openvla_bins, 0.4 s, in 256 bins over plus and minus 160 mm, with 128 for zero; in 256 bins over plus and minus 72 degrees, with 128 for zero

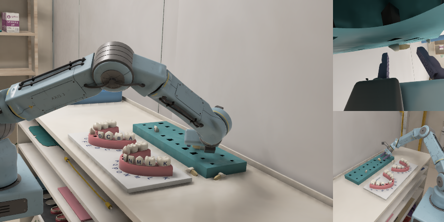R 134 108 1343, 2 35 94, -100 -7 5, 57. Base. Camera 471, 6 -97 -23

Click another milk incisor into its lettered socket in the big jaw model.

128 133 142 128 130 129 201 128 128 128
